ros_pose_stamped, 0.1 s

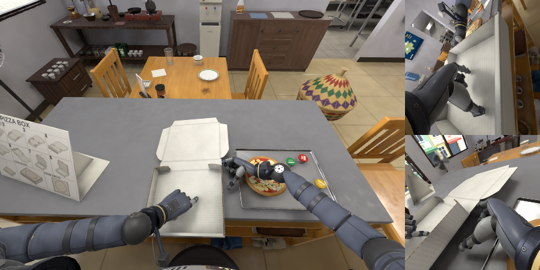R 447 -72 36, -33 79 -53, 92 38 0, 72, tips 15 -12 123, 15 106 124, 7 44 74, -10 40 66, -22 39 60. L 309 81 36, 29 1 -96, -56 81 -16, 68, tips 15 9 122, 15 -105 123, 6 -43 74, -10 -40 66, -21 -39 59. Base. Camera 128 3 680, 64 2 -77, 4 -100 0
right_pose: {position: {x: 0.4472, y: -0.0723, z: 0.0358}, orientation: {x: -0.485, y: -0.726, z: -0.270, w: 0.406}}
right_gripper: {position: 0.0720}
right_thumb: {thumb_x: 0.0150, thumb_y: -0.0121, thumb_z: 0.1230}
right_index: {index_x: 0.0154, index_y: 0.1061, index_z: 0.1236}
right_middle: {middle_x: 0.0066, middle_y: 0.0437, middle_z: 0.0740}
right_ring: {ring_x: -0.0101, ring_y: 0.0403, ring_z: 0.0661}
right_little: {little_x: -0.0217, little_y: 0.0389, little_z: 0.0597}
left_pose: {position: {x: 0.3094, y: 0.0814, z: 0.0359}, orientation: {x: -0.302, y: 0.942, z: -0.040, w: 0.141}}
left_gripper: {position: 0.0680}
left_thumb: {thumb_x: 0.0146, thumb_y: 0.0086, thumb_z: 0.1223}
left_index: {index_x: 0.0153, index_y: -0.1054, index_z: 0.1234}
left_middle: {middle_x: 0.0063, middle_y: -0.0435, middle_z: 0.0743}
left_ring: {ring_x: -0.0097, ring_y: -0.0400, ring_z: 0.0659}
left_little: {little_x: -0.0213, little_y: -0.0387, little_z: 0.0592}
base: {forward: 0.0000, left: 0.0000, turn_left: 0.000}

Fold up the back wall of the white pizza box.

right_pose: {position: {x: 0.4467, y: -0.0722, z: 0.0363}, orientation: {x: -0.484, y: -0.727, z: -0.270, w: 0.405}}
right_gripper: {position: 0.0714}
right_thumb: {thumb_x: 0.0148, thumb_y: -0.0121, thumb_z: 0.1233}
right_index: {index_x: 0.0145, index_y: 0.1051, index_z: 0.1236}
right_middle: {middle_x: 0.0066, middle_y: 0.0437, middle_z: 0.0741}
right_ring: {ring_x: -0.0102, ring_y: 0.0402, ring_z: 0.0662}
right_little: {little_x: -0.0214, little_y: 0.0390, little_z: 0.0598}
left_pose: {position: {x: 0.3256, y: 0.0702, z: 0.0455}, orientation: {x: -0.235, y: 0.960, z: -0.030, w: 0.148}}
left_gripper: {position: 0.0673}
left_thumb: {thumb_x: 0.0146, thumb_y: 0.0092, thumb_z: 0.1229}
left_index: {index_x: 0.0154, index_y: -0.1054, index_z: 0.1234}
left_ring: {ring_x: -0.0097, ring_y: -0.0399, ring_z: 0.0659}
left_little: {little_x: -0.0211, little_y: -0.0388, little_z: 0.0592}
base: {forward: -0.0001, left: 0.0000, turn_left: 0.000}
